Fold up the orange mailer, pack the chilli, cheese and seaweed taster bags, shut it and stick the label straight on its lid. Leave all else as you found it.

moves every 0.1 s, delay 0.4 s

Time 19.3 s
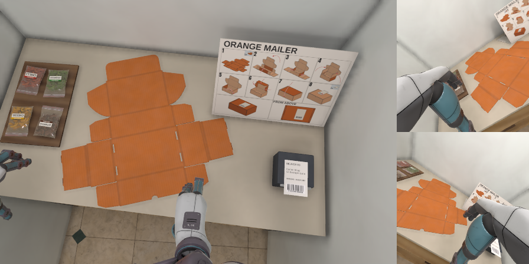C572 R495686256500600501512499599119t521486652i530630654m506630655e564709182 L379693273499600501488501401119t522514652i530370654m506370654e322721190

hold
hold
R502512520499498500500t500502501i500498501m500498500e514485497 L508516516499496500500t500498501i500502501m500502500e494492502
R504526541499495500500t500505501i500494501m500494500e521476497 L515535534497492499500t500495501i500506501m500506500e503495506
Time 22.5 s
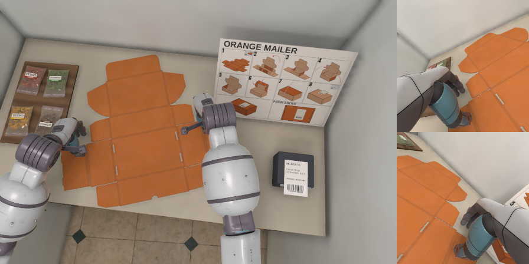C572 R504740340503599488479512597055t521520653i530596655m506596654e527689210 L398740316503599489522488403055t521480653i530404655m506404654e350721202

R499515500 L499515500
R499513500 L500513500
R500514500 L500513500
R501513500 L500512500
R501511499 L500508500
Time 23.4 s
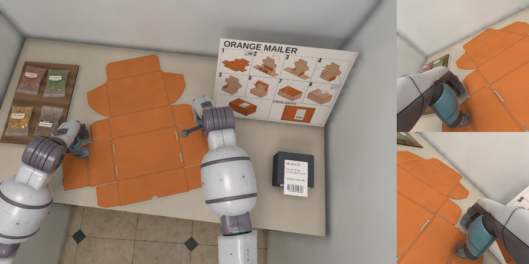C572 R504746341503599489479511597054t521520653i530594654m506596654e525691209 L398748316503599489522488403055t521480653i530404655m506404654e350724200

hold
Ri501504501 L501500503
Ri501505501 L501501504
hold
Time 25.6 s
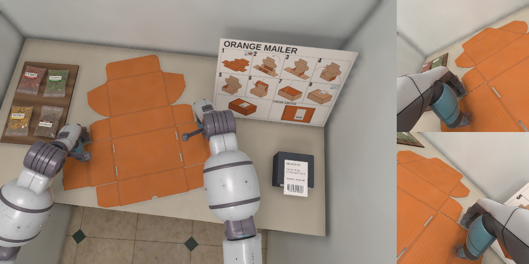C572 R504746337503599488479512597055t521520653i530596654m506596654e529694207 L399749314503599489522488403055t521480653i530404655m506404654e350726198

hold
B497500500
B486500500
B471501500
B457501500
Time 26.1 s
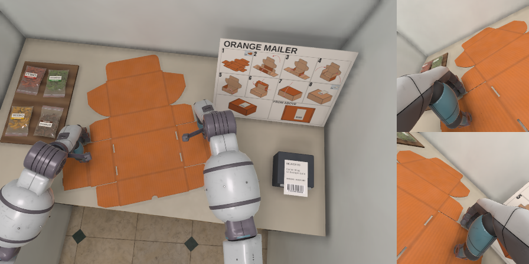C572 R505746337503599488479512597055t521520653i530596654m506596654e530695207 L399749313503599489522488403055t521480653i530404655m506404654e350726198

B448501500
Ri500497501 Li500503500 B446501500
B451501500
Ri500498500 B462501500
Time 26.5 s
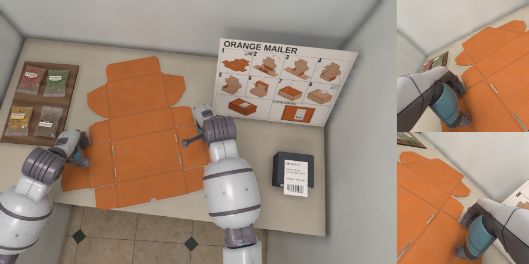C572 R504746330502599489479512597056t521520653i530598654m506596654e529694201 L398749307503599489521489403056t521480653i530402655m506404654e349725193

Ri500499500 B477500500
Ri500500499 L500504504i500499500
Ri500501500
hold
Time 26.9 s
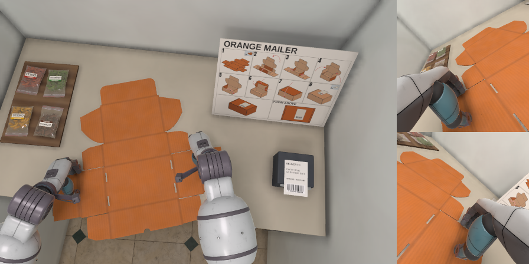C572 R501746306503599489479512597055t521520653i530595655m506596654e526695178 L395748282503599489522489403055t521480653i530404655m506404654e346726170

Ri500501500 Li500499500
Ri500504500
Ri500505500 Li500496500
hold
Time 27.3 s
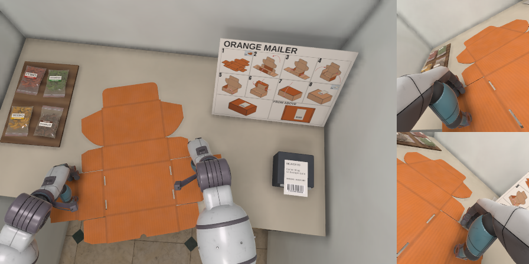C572 R500746303503599488479512597054t521520653i530593654m506596654e525695172 L395749280503599489522489403054t521480653i529406654m506404654e345726164

hold
R500502488500502500500 L499503497499504500500i500498501
R501503474500505500500 L500505493499508500500
R506504468499507500500i500499500 L504505496499510500500i500498501
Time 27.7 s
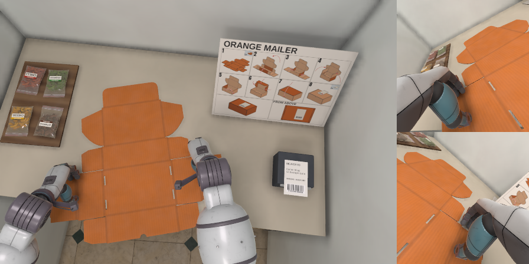C572 R500746303503599488479512597055t521520653i530596654m506596654e525695173 L395749279503599489521489403055t521480653i530404654m506404654e345726164

R509504469499508500500 L509506502499511500500
R511504471499509500500i500497500 L513506508499512500500i501501500
R512503472498509501500i500497501 L515506510498512500500
R513503472498509501500 L518505510498512500500i502499500
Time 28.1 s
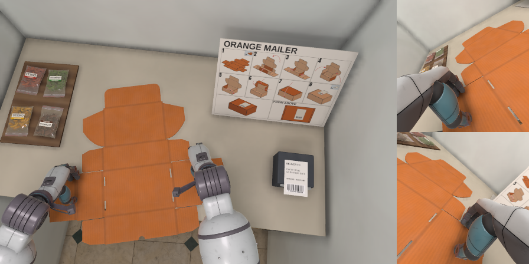C572 R500746296502599489483511598057t521520653i530599654m506596654e531700168 L394748278502599489514489402057t521480653i529401655m506404654e343726163

R514503472498510500500 L518505510499511500500
R514503471498510500500i500498500 L513505506499507500500i502497501
R513503473498509500500i500498500e519506480 L505505503i501496501
R509503484498506500500e513502489 Li500496501
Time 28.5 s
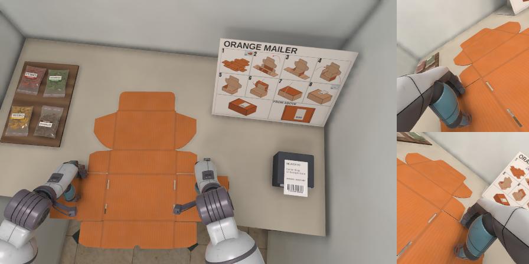C572 R505747283500599489497511599056t521520653i530597655m506596654e542708157 L399749281500599489497489401054t521480653i529406654m506404654e344724165

R503503495i500498499e504500497 Li500495501
R500503500
Li500495500
R500502501 L499504501i499494500
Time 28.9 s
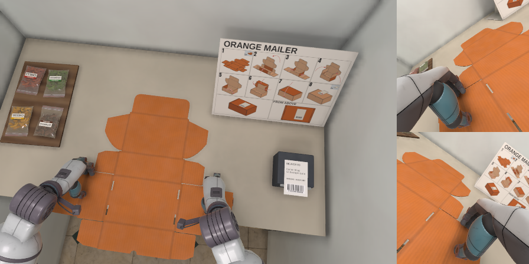C572 R511747272498599489510511599056t521520653i530596655m506596654e551713147 L404749284499599489489489401054t521480653i531406655m506404654e347722168

R499497504 L498499505
R498493509499501500500 L497494511499501501500
R496494514500502500500i500501500 L496495517i499499500
R495500515500502499500 L495498518500502500500i500503500
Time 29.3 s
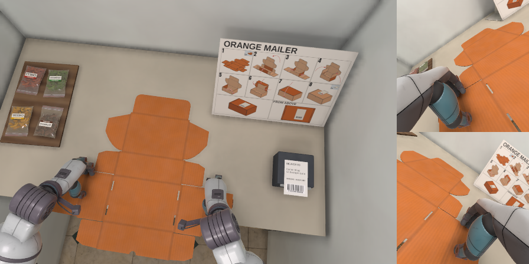C572 R511747271498599488511512599055t521520653i530595654m506596654e553713147 L404749284499599489489489401054t521480653i531406655m506404654e347723168

R496506509 L496504510
R498508503 L498506504
R501508500 L500509500
R501508499 L501508499i500501500
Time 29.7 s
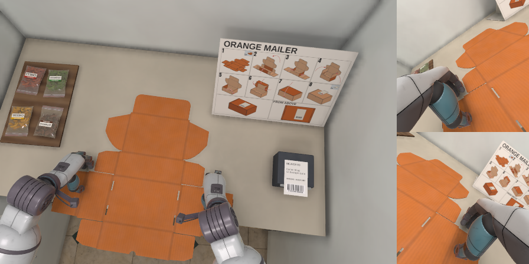C572 R510745276498599488513512598055t521520653i530595654m506596654e550711150 L402747289498599488487488402057t521480653i530400655m506404654e349719171

Ri500501501 L500506500
L500506500
R501508500
hold
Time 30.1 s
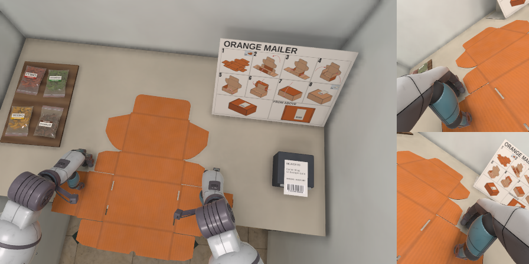C572 R509747277499599488513512598055t521520653i530595654m506596654e548711152 L401749291499599488486488402056t521480653i530403655m506404654e350719172

R500508499 Li500501500
R500506495i499502500 L500505496
R499504491 L499504491i500502500
R499504490 L498504489
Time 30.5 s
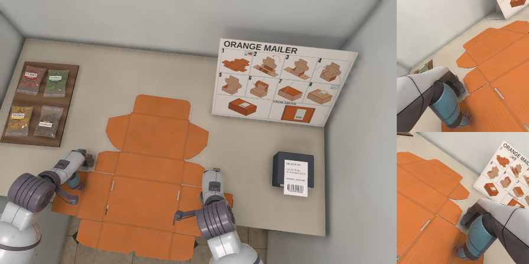C572 R509747277498599490513511599055t521520653i530595655m506596654e548711151 L401749291499599489486489402056t521480653i530403655m506404654e350719172

R500504492498499500500 L498504490
R500504493498498500500i500497500 L499504491498499501500
R499504494498498500500i500496500 L499504492i500503499
L499504492498499500500i500503499
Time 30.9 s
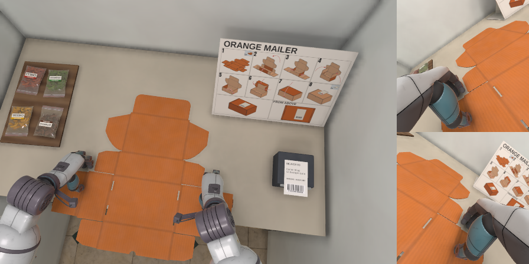C572 R509747275498599490513510599057t521520653i529599655m506596654e549712150 L401749288499599490486490401056t521480653i530402655m506404654e348720170

Ri501496500 L498504492498499500500
Ri501495500 Li500502500
L499503498
R500504499
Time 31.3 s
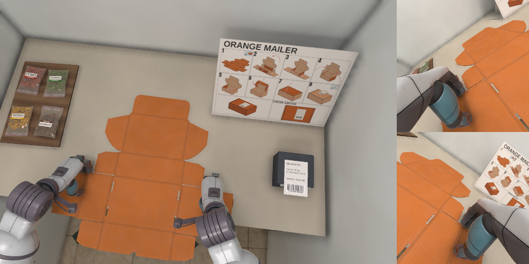C572 R509747273498599489512511599057t521520653i529599655m506596654e551713148 L401749285499599489487489401055t521480653i530404654m506404654e347722168

hold
Li500501501
Re491509499
Re481519498
Re476523499 L500504499
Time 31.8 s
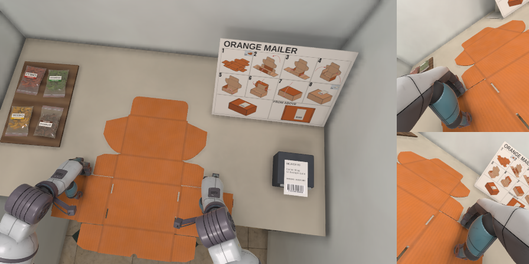C572 R509747272498599489512511599055t521520653i530596655m506596654e551713148 L401750283499599489488489401055t521480653i530405654m506404654e346723167

Re474522499
Re473521499
Re471519500
R500504499e474516500 Li501500500
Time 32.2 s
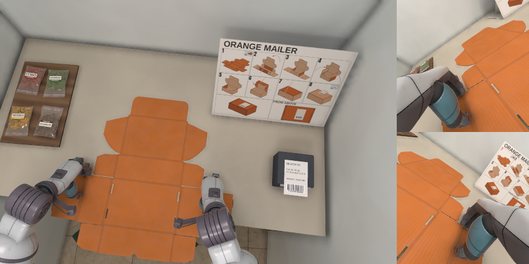C572 R509747272498599489511511599055t521520653i530595655m506596654e547717147 L401749283499599489488489401055t521480653i530405655m506404654e346723167

Ri499499500e485509500
Ri499500500
hold
hold
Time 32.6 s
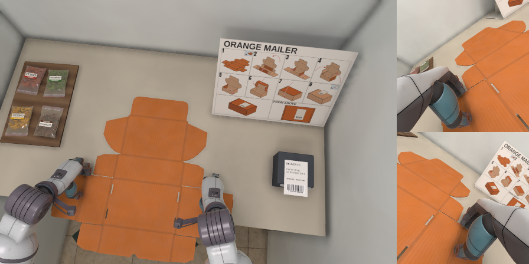C572 R509747272498599489511511599055t521520653i530595655m506596654e536726147 L401749283499599489488489401055t521480653i530405655m506404654e345723167

R497488485509498500500t500502500i500498500m500498500 L510494502500511500500t500502500i500498500m500498500
R492473469520496501500t500506500i500494500m500495500 L521486505501522499500t500506500i500494500m500495500
R488475455525495501500t500509500i500491500m500492500e530531436 L526483502502525499500t500509500i499490500m500491500
R485488448525494502500t500511500i500490500m500490500 L526488498502524499500t500511500i499489500m500489500
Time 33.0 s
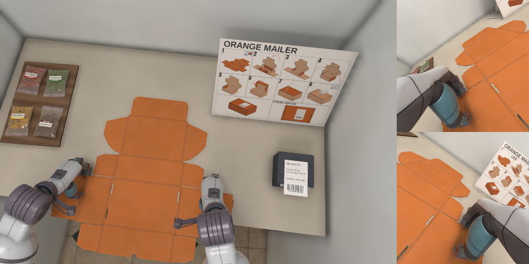C572 R508747272498599489511511599055t521520653i530595654m506596654e532728147 L400749283499599489488489401055t521480653i530404655m506404654e345723167

R483499447524494502500t500511500i500489500m500489500 L526496496502523499500i500492500
R482502449523495502500t500510500i500489500m500489500 L525500497502522498500t500505500i500496500
R481503451522495502500t500510500i500489500m500489500 L525501497502521498500
R482503450523495502500t500510500i500495500m500489500 L525502496502521498500
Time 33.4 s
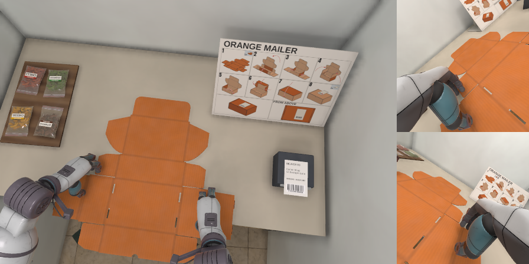C572 R505738259497598518505482598042t521527653i529588655m506590654e540738130 L409744284497600491459491409069t521486653i530397655m506397654e347719170

R483504450523495502500t500504500i500495500m500495500 L526502495501521498500
R482506450523494502500t500504500i500496500m500496500 L527502494501521499500
R480507452524494501500t500503499i500496499m500499499 L527502495502522499500
R477512455525495501500t500501500i500499500m500499500 L528504495502522498500
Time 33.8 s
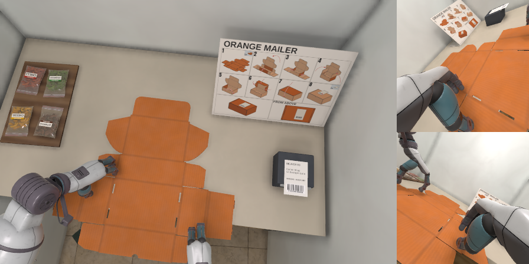C572 R497738239492586550499450587016t522539653i529575655m506576655e544751096 L420744283496600496431494428081t521493653i530391655m506391654e350717173

R471520462525495502500t500502500i500498500 L529503495502523498500
R465528473524495502500t500499500i500501500 L531502494502525499500
R462536494520496502500t500501500 L532503494502526499500
R461543512515497501500 L529505495501523499500
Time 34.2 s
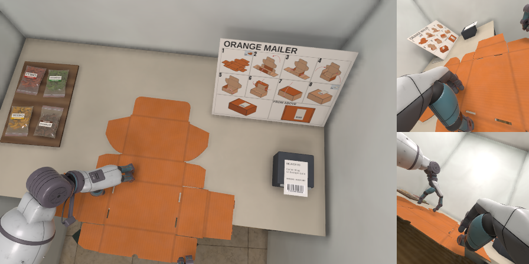C572 R489740219485564576494423564006t522545653i529570654m506571654e537758061 L432745281497600500411497454081t521493653i530391655m506391654e357715177

R461545521512497501500 L516510498500513499500
R466539519509497501500 L504513500
R480521510 L498515499500500500500
R493505502 L499511499
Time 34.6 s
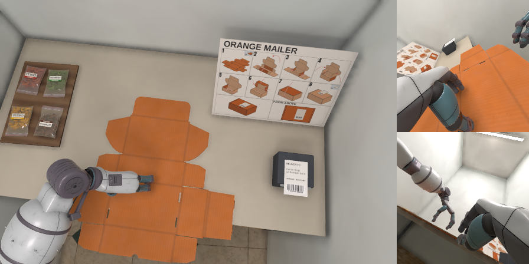C572 R474751212479536591494407536006t522545653i529571654m506571654e513763042 L446745278500600503400500490081t521493653i530391655m506391654e367711182

L500509499
hold
Lt502500500
R500501502500500500500
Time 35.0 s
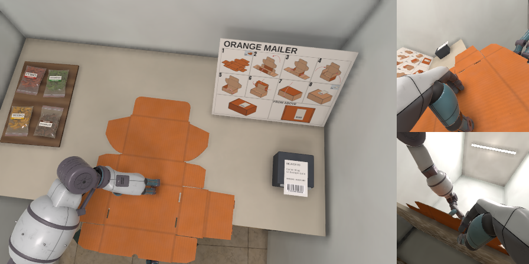C572 R462763219476526594494403525005t522545653i529571654m506571654e498767051 L448750278500600504400500498081t521493653i530391655m506391654e371710183

Li501498500
Lt503500500
hold
hold
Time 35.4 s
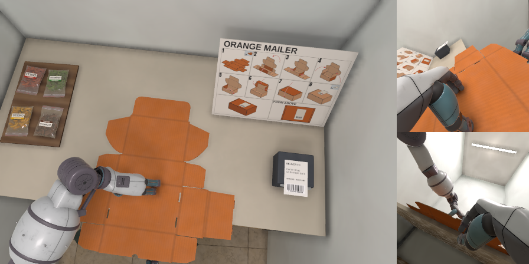C572 R462764218476526593494403525005t522545653i529571654m506571654e498767050 L449750278500600504400500498082t520494653i529392655m506391654e372710183

R501500502 Lt503499501
R501500503
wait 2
Lt503499500
Li500498499
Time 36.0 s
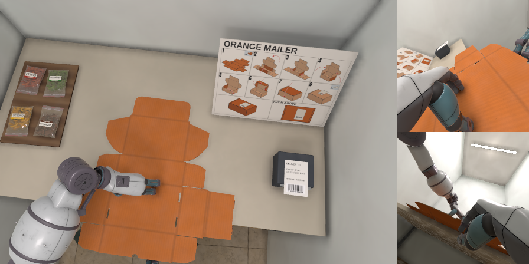C572 R462764219476526593494403525005t522545653i529571654m506571654e498767051 L448750278500600504400500498082t521493653i530391655m506391654e372710183

R502500511 Lt504500500
R503500524
R503496526
R501490520 Li500500501
R497481509497500499500
R494471500494500498500 Lt505500501
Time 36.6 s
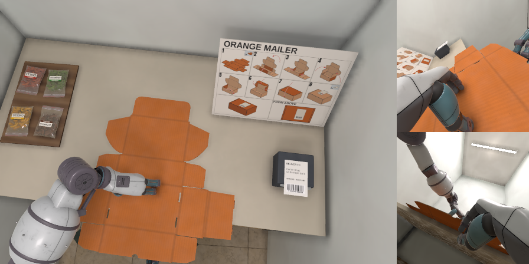C572 R462764220476526593494403525005t522545653i529571654m506571654e498767053 L448750278500600504400500498082t520493653i530390654m506391654e372710183

R494466500491500498500
R496465506489499497500m499503501 Li501501500
R498466513488499497500 Li501502500
R499469519487500497500m499505502
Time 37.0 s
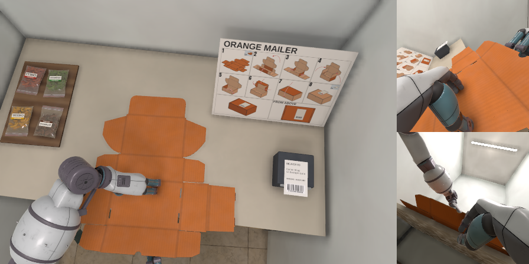C572 R463759228476527593494404526004t522545653i529571654m506569654e499768060 L449750279500600504400500498082t520493653i529389654m506391654e372710183

R501475524487500496500m500505502 Lt506501500i501503500
R502480529488499496500
R504487533488499497500m500506502
R505493535489500497500 Lt507501500
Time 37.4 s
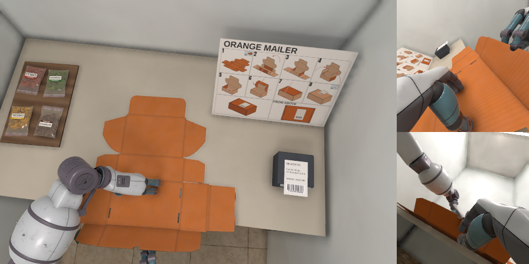C572 R461745229477541588490409540004t522545653i529571654m506568654e509767064 L449749279499600504400499498082t520492654i529389654m506391654e372710183

R505499536490500497500e522485546
R506504535491500498500m500505502e519484543 Li501503501
R512498526493500499500
R518489513 Lt506501501
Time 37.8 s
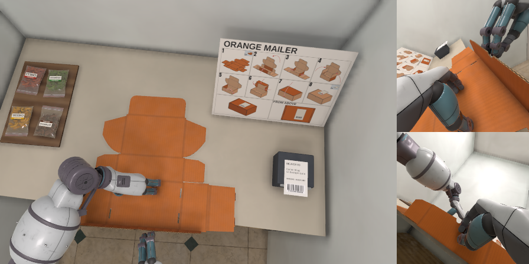C572 R462737241479558579486418556005t522545653i529571654m506569654e522763083 L449750278500600504400500498082t521493653i530390654m506391654e372710183

R518479499498500500500m500504502 Lt505501501
R514474488 Li500503500
R510471484499500499500m500499500 Lt504501500
R508472483498499499500m500497499 Lt501500500i500501500
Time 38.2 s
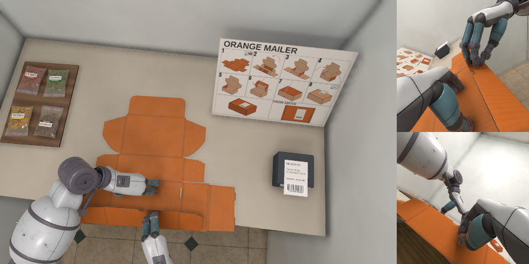C572 R465737254482568571483427566006t522545653i529571654m506571654e530756101 L449750279500600504400500498082t522493653i530390655m506391654e372710183

R506480488m500496499 Lt499495500i500502500m500502500
Rm500497499 Lt499490500i499505500m500503500
R500500500 Lt499492500
Lt500494500i500504500m500501500
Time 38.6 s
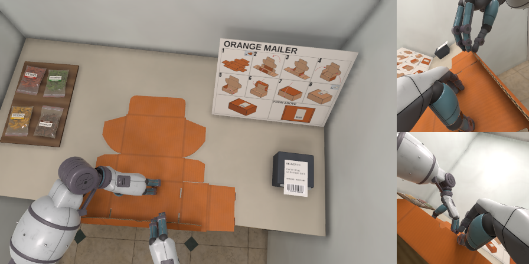C572 R472726250482570569483428568008t522545653i529571654m506575656e539752102 L449750278500600504400500498082t523494654i530392655m506391654e372710183

Lt500496500i500502500m500499500
Rt500499500i500501500m500501499 Lt500498500i500501500m500498500
R510500506494504505500t500495500i500504500m500504499 L500502501t500499500
R524498513486509512500t500492500i500508500m500508500 L499494501i500499500
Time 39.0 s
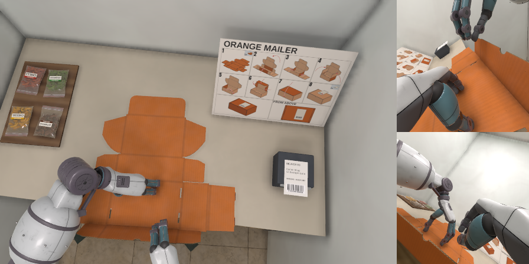C572 R473720246482571568482429569005t522545653i529571654m506571655e543750102 L448750278500600504400500498079t522492653i529392655m506394654e372710183

R532496517481512515500t500490500i500510500m500510500 L499491496500490499500e486507494
R535495516480513516500t500489500i500511500m500511500 L499494489500478499500t500502500i500498500m500499500
R533496514480513516500t500488500i500511500m500511500 L498501483500471499500
R532498516480513515500t500488500i500511500m500512500 L498501482500470498500
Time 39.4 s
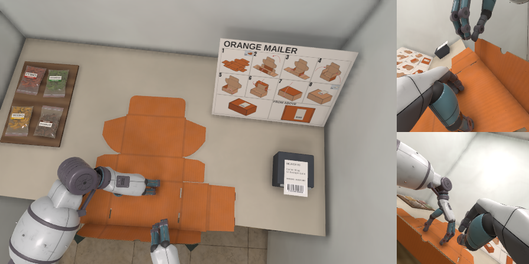C572 R475720247481573566486431571008t522544653i529572654m506572654e542750103 L448750278500600504400500498079t521492653i529393655m506392654e372710183

R531500520480513515500t500488500i500511500m500511500 L499501483500470498500
R529504523480513516500t500488500i500511500m500511500 L500502484500470499500
R527506525480513516500t500490500i500510500m500510500 L500502484500470499500
R525508526480513515500t500493500 L499502484500470499500
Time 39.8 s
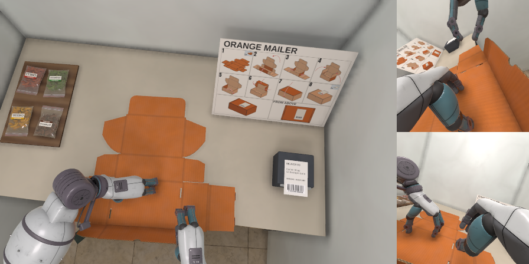C572 R489719253472584547514455588033t522531653i529585654m506585654e539747113 L448748274499600503405500470080t521492653i529391655m506391654e364717177

R523509528480512515500 L499507488500479499500
R522511529480512515500 L500514495
R522512530480513515500 L501514500499499500500
R521513530481513515500
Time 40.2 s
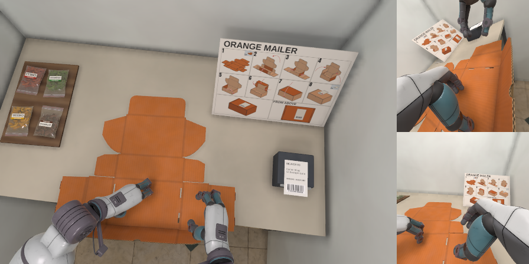C572 R501720262458587527539490592061t521517653i530599654m506599654e534741128 L448748267500600504428503431081t521493653i529391655m506391654e358728167

R520514530481513514500 L500508499505500500500
R519515530481513514500 L499508497513500499500m500499501
R514514529481513514500 L498507495516500498500t500498500i501500500m500498501
R509514528481513514500 L498508495517500498500
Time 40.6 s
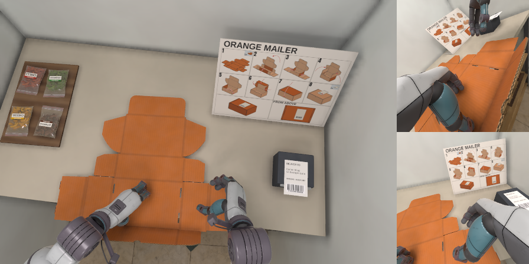C572 R510724274440580510552529580068t521514653i530602654m506602654e529731145 L448750264501600504442504418082t521494653i529391655m506392654e359733163

R502514525483512513500 L499509497516501498500
R494514522486510510500 L499509498514501498500t501498501
R490515519487509509500 L498510499513500498500
R483514514491506508500 L498510500509500499500
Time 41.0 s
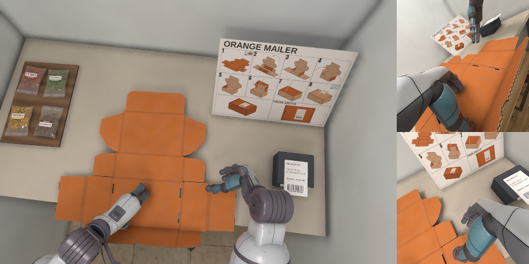C572 R517729286424565500554563556068t521514653i530602654m506602654e525714162 L448749263502598518443516420083t521494653i530391655m506391654e356737157

R474515508496501507500 L499510502t500497500m499498500
R468513506500499505500 L500510504502501499500
R466508506501499503500
R465505504 Li499499500
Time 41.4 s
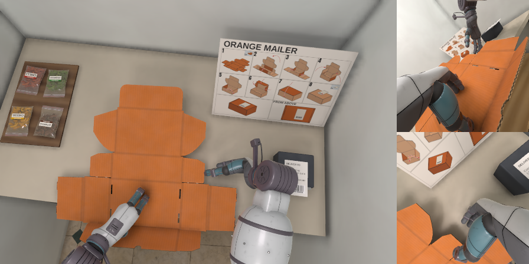C572 R514733294413549499546583531068t521514653i530602654m506602654e522693175 L448748261504592538443534425082t521494653i530391655m506391654e352743148

R464504504500500501500 L499510505500500500500
R464505504500500502500m500503501 Lt501497501m500499501
R464504505500499503500
R473504504 L500510506496500500500
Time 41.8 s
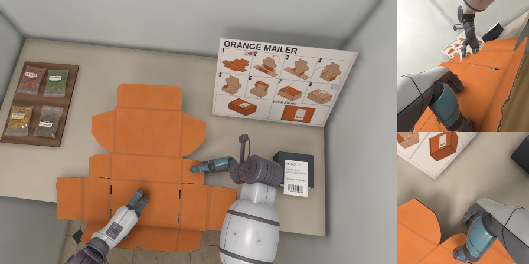C572 R501737296409541497538588528067t521514653i530602654m506600654e516691177 L448748261505591542443537427082t521494653i530391655m506391654e351744146

R487505503m499504501 L500510508489500501500t501498500
R498505502 L501511510484500502500
L501511510483501502500
Rm500504500 L501511508482501502500m500500501
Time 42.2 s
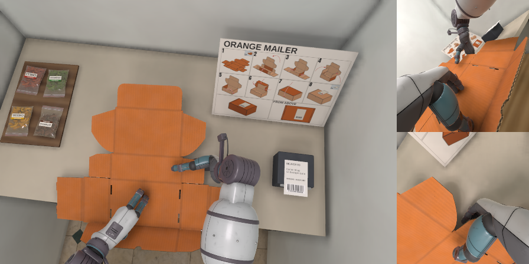C572 R485737297408539497537588529067t521513653i530602654m506600654e508696177 L448748261504591541443536426082t521493653i529391655m506390654e351744146

Rm500505500 L501511507482500501500
Ri500500501 L501507506487500501500m500500501
Rm500505500 L500502503493501501500
Rm500506500 L502501503497508501500t500501500
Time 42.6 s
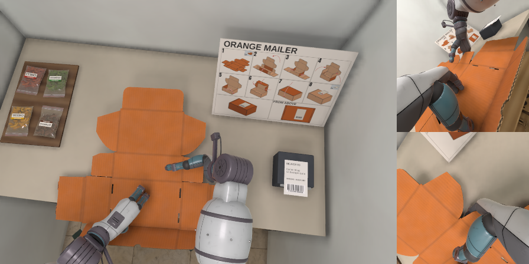C572 R482736298408539497536589529068t521513653i530602654m506601655e506696177 L448749263502598522442519420082t521494653i529391655m506391654e355738155

Ri501499500 L506502506498519502500
Rm500507500 L509503509498526502500m501496501
L510503511498528501500
L509504509498524501500m501494501
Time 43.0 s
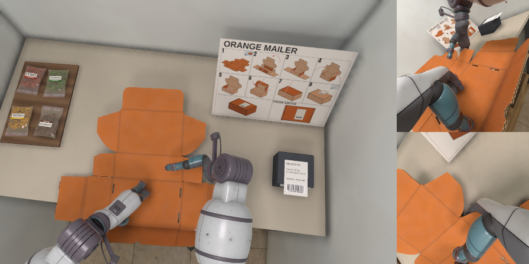C572 R482737298408539497537589529068t521513653i530603655m506600655e506697177 L448749264501600506442505418080t522492653i529391655m506392654e359733162

L505504505499513500500
Ri499499500m501507500 L502504502499505500500m501493501
Rm501508500
Lm500493501
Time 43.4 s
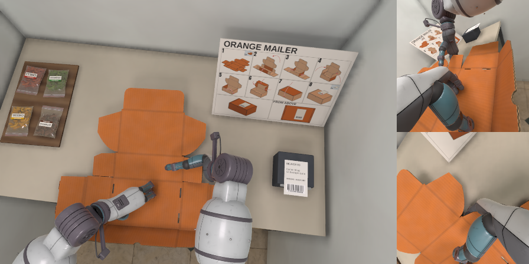C572 R482736298408539497537589529068t521513653i530602655m505601655e506696177 L451748267500600505419503442080t522492653i529391655m505394654e359726169

R500502502500500500500 L500501502500500500500
hold
Rm500507500
R501503500i500499499 L501503501
